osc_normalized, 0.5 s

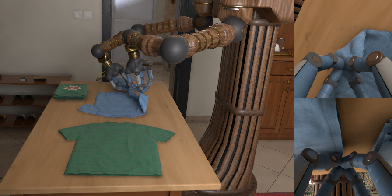R 557 -131 39, -62 1 -79, -61 -64 47, 4, tips 0 -14 174, 7 -2 171, 0 10 173, -10 0 173. L 488 138 113, -27 0 -96, 18 98 -5, 2, tips 0 12 174, 9 1 172, 0 -9 173, -10 1 173. Base. Camera 661 1616 584, -13 -94 -33, -99 11 5

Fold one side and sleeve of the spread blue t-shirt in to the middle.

[0.017, -0.002, -0.002, 0.000, 0.000, 0.000, 1.00, 0.000, 0.000, 0.000, 0.000, 0.000, 0.000, 0.000, 0.000, 0.000, 0.000, 0.000, 0.000, 0.284, 0.003, -0.032, 0.001, 0.131, 0.000, 1.00, 0.000, 0.000, 0.000, 0.000, 0.000, 0.000, 0.000, 0.000, 0.000, 0.000, 0.000, 0.000, 0.000, 0.000, 0.000]
